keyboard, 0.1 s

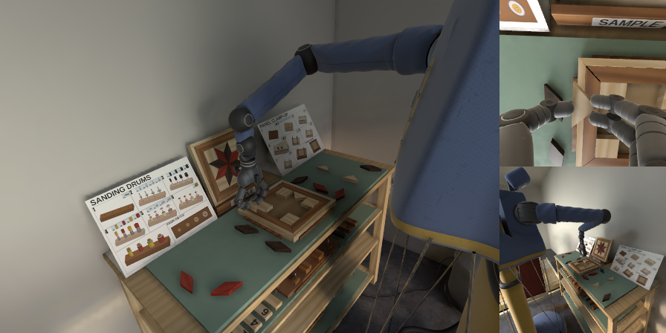R -58 682 986, -1 100 0, 72 1 69, 23, tips 0 -25 159, 15 21 160, -15 21 160. Camera 773, -5 46 89, 99 10 0

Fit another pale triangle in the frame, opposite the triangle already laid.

> d20 f5 s1 x15
